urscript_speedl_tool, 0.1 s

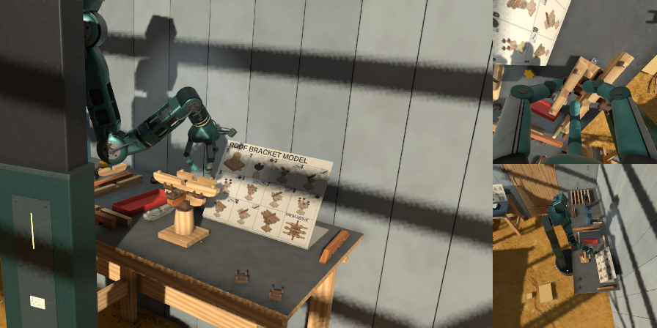R -108 457 1456, 3 100 7, -53 8 -84, 37, tips 0 -31 152, 20 12 152, -22 13 153. Base. Camera 696, 2 29 96, 100 -7 0

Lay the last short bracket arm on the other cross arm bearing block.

speedl(in_tool([-0.049, -0.025, -0.079, -0.05, -0.02, -0.22]), a=5)
rq_move(187)
set_thumb([0.000, 0.000, 0.000])
set_index([0.046, 0.025, 0.000])
set_middle([-0.033, 0.025, 0.008])
set_base([0.000, 0.000, 0.00])
